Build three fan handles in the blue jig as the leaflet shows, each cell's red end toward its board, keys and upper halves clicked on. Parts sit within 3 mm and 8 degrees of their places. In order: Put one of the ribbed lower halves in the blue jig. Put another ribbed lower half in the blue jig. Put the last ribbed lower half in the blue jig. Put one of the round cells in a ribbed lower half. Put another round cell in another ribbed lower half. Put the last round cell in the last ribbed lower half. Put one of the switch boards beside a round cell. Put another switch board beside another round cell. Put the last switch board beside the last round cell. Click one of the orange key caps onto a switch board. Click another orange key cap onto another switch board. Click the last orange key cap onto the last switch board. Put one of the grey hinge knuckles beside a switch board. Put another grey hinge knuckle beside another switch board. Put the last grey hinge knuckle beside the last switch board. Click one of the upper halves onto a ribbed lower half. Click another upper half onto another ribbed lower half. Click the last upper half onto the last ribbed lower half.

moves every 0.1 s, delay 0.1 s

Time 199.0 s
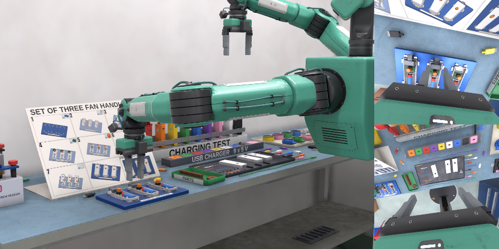C509 R543509740500600500574500567110e627479771 L455602644499600500573501568032e498536562

L529496525
L536498531
L540499535
L542499536
L543499536e486503529
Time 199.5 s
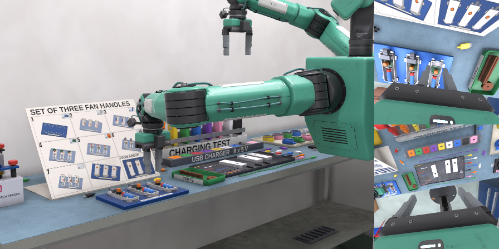C509 R543509740500600500574500567110e627479771 L472601660499600500573501568032e493538571

L543499536e486502530
L543498536e486503535
L543498536
L542499536
L542499536
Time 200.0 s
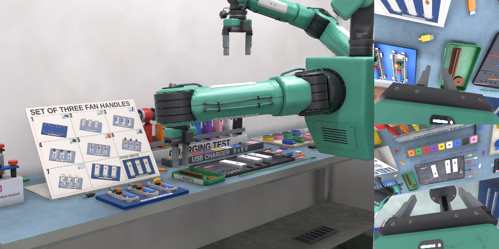C509 R543509740500600500574500567110e627479771 L494601679499600500573501568032e486540589

L542499537
L543499537e492505549
L543499536e495503552
L543498536
L542499536
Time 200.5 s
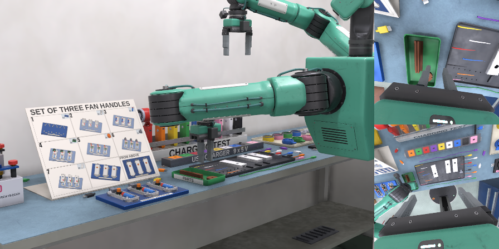C509 R543509740500600500574500567110e627479771 L515601699499600500573501568032e482543616

L542499536
L542499536
L543499536e511503555
L543499536e515501556
L542499537e517502553
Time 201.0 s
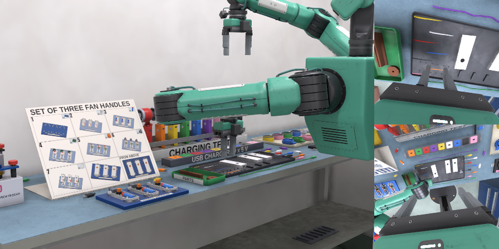C509 R543509740500600500574500567110e627478771 L537601719499600500573500568032e487545645

L542499537
L542499536
L542499536
L542499536
L542499536e531500544
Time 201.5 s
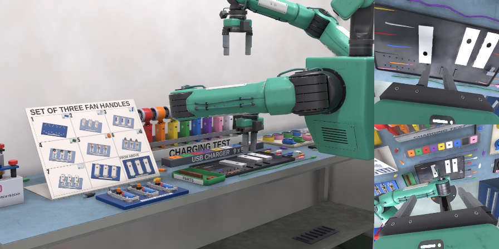C509 R543509740500600500574500567110e627478771 L559601740499600500573500568032e500548673

L542499536e533498542
L541499535
L539502533
L535505530
L529509524
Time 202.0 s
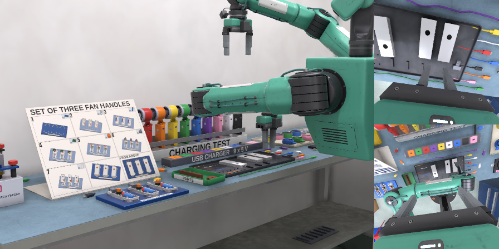C509 R543509740500600500574500567110e627479771 L581602760499600500573501568032e518548693

L522511519
L514510512
L508508506
L504504502
L502502500
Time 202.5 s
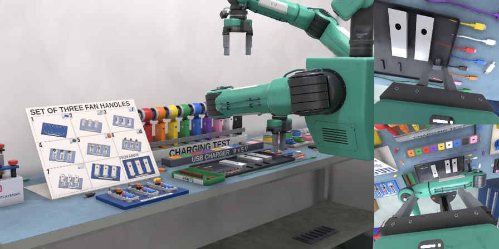C509 R543509740500600500574500567110e627479771 L588607767499600500573500568032e526551699

L500500499
hold
hold
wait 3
L499499498
hold
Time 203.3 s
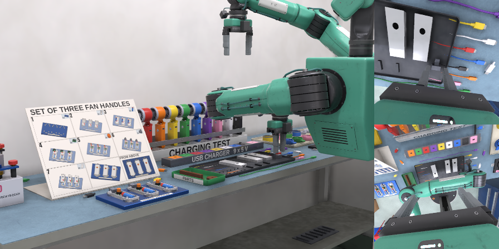C509 R543509740500600500574500567110e627479771 L588607767500600500573500568032e526551698

hold
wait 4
L501502499
L501505498
L500506498e499500499
L500505499
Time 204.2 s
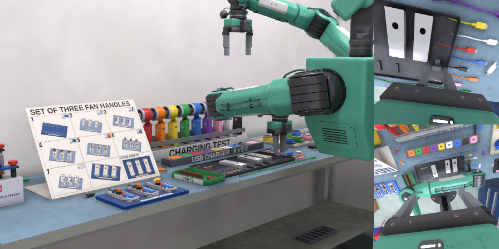C509 R543509740500600500574500567110e627479771 L588608766500600501573500568032e526551698

L500503499
L501503499
hold
hold
hold
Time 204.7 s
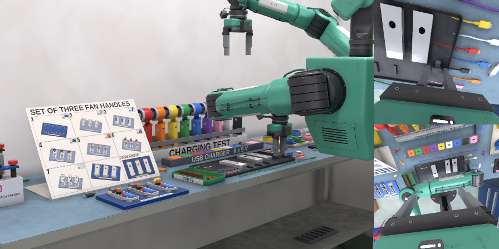C509 R543509740500600500574500567110e627479771 L588610767499600500573500568032e526552698

L500499499501500500489
hold
L500499499500500500500
hold
L500499499500500500495
hold
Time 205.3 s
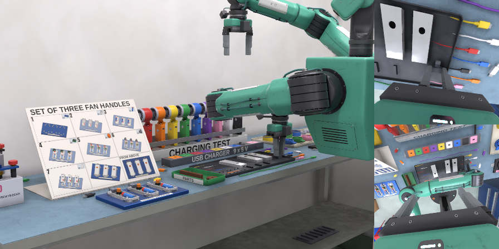C509 R543509740500600500574500567110e627479771 L588610767500600501573500568025e526552698

hold
L501495499
L501491499
L500484499
L499479498
L495477494
L489480489
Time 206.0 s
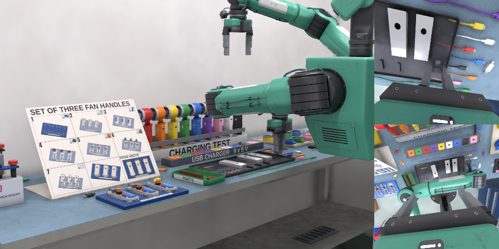C509 R543509740500600500574500567110e627479771 L588602766499600501573500568025e524548698

L480484481
L472490474
L464495467e465496470
L460498463
L458499462
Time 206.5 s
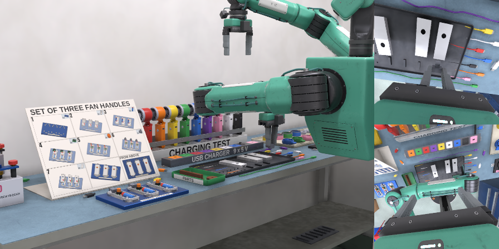C509 R543509740500600500574500567110e627479771 L572598751499600502573499568025e508545684

L458500461499500500500
L458500461
L458499462
L458499462e473495451
L458499462
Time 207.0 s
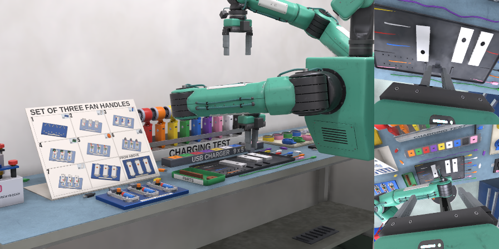C509 R543509740500600500574500567110e627479771 L552598733500600501573499568025e491546658

L459499462
L459500462
L458499462
L458499462
L459499462e493494445
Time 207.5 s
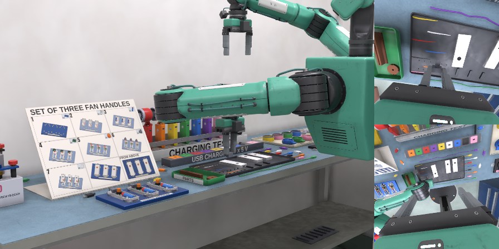C509 R543509740500600500574500567110e627479771 L529598712499600501573499568025e483544628

L459500463e496494445
L459499463e500495447
L459499463e503496449
L458499463e505494449
L458499462e508494451
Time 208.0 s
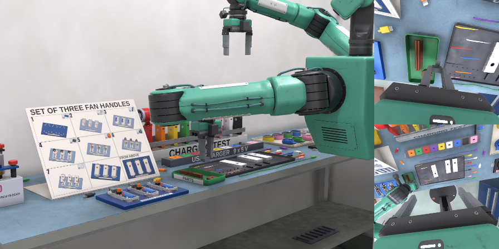C509 R543509740500600500574500567110e627479771 L507598692499600501573500568025e484541599

L459498463
L459499463
L459500463
L459500463
L462502465
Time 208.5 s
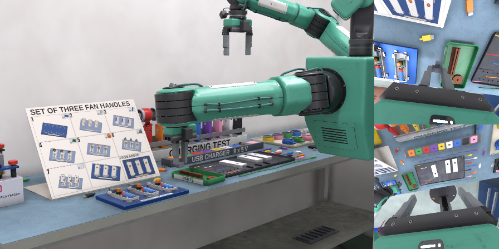C509 R543509740500600500574500567110e627479771 L482598669499600501573500568025e491539576

L465505469
L472509475
L479511480
L486510486
L492508492
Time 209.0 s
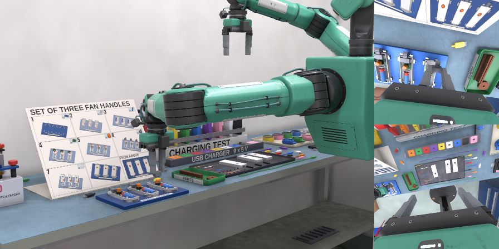C509 R543509740500600500574500567110e627479771 L469602657499600500573500568025e495538567

L497504497
L500501499
hold
hold
hold
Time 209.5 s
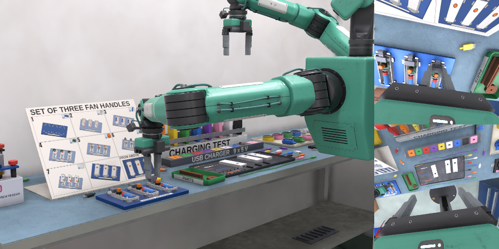C509 R543509740500600500574500567110e627479771 L467605655499600500573500568025e496538567

hold
hold
L502498501
L503498501
hold
hold
L501499500
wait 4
L501500500
L502502499
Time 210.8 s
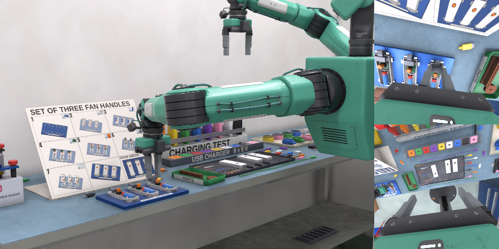C509 R543509740500600500574500567110e627479771 L468605656499600500573500568025e495539567

L502502499
L501501500
L501500500
L501500500
L501500500
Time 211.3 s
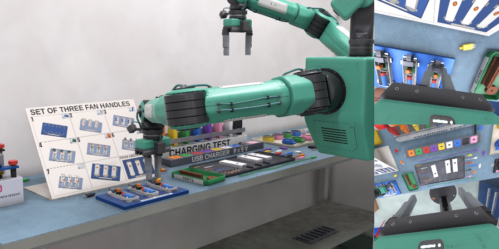C509 R543509740500600500574500567110e627479771 L468606655499600500573500568025e495539567

L501500501
L501500501
L501501500
hold
L502501500
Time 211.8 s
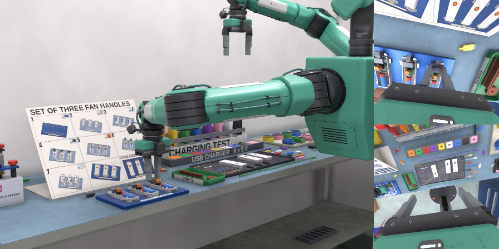C509 R543509740500600500574500567110e627479771 L467607656499600500573500568025e495539568

L502501500
L501502500
hold
hold
L501499500501500501510
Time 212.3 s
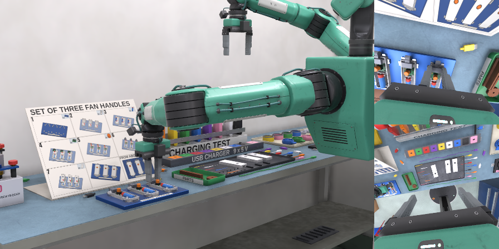C509 R543509740500600500574500567110e627479771 L467608656499600500573500568025e495539568

L501499500501500501507
hold
hold
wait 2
L501496500
L502492500
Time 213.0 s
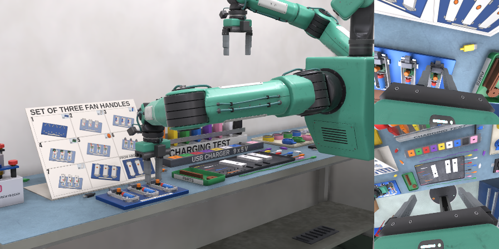C509 R543509740500600500574500567110e627479771 L467608656498600501573500568032e496539567

L502488500
L502485500500501500500
L504486503499504500500
L508488508500509500514
L514492514500516500500e494498510
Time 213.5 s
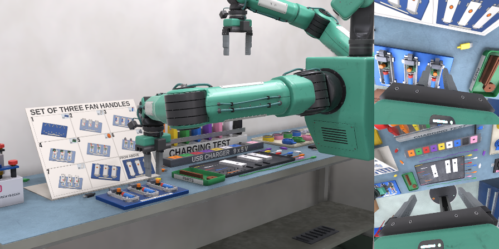C509 R543509740500600500574500567110e627479771 L468602657498600501576501565032e495538568

L520496520500523500500e492500515
L525498526500529500500e489501522
L527499528500532500500
L528498529500534500500
L529499529500534500500
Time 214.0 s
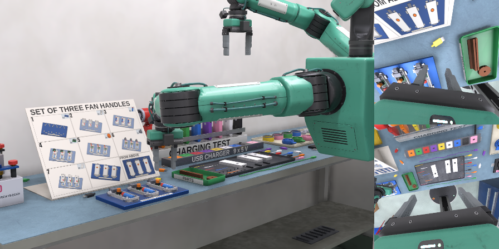C509 R543509740500600500574500567110e627479771 L479601669499600501598501522046e490539578

L529499530500534500500
L529499530500534500500
L529499530500534500500
L529499530500534500500
L528499529500534500500e493502537
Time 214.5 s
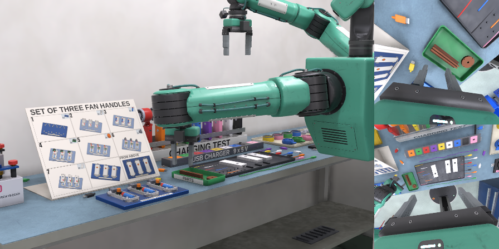C509 R543509740500600500574500567110e627479771 L495601687500600501589501454046e485541595

L528499529500534500500e494501537
L528499529500534500500e495500537
L528499530500534500500
L528498530500534500500
L529498530501535500500
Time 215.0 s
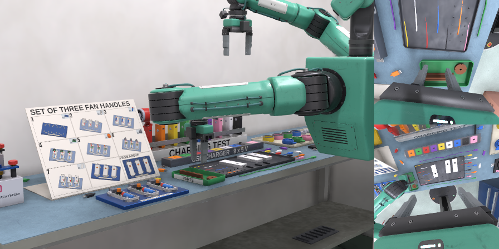C509 R543509740500600500574500567110e627479771 L508601702500600500550500413046e482542615

L529499529501535500500
L528499529501534500500
L528499530500534501500e505500541
L528499530500534501500e507499542
L528499530501533500500e508498539
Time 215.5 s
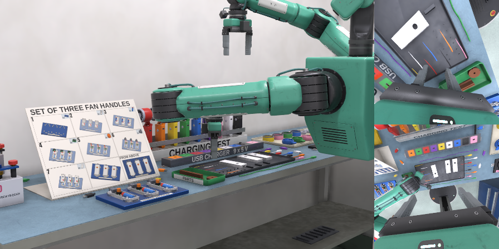C509 R543509740500600500574500567110e627478771 L522601718499600500488500401046e484542636

L528500529501532500500
L527502527501529500500
L524505525500524500500
L520509520500518500500
L516511516501512500500
